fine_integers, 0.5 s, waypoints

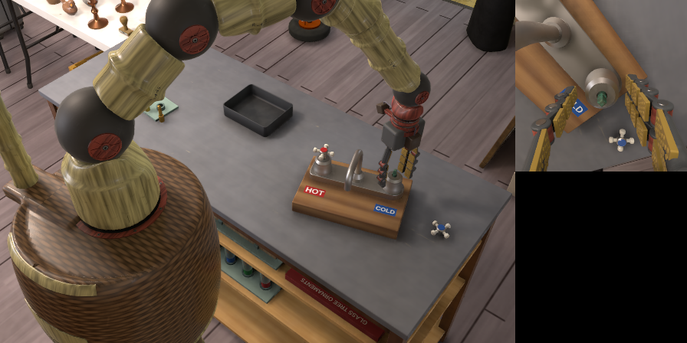R 615 -349 109, 0 0 -100, 90 -43 0, 65. Base. Camera -399 -636 1178, 57 40 -72, 54 -84 -4
61460,-34878,10895,-26565,-16724,-10,6466,0,0,0

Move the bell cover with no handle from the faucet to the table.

61407,-34863,9453,-26633,-16767,-34,4533,-5,-4,-1
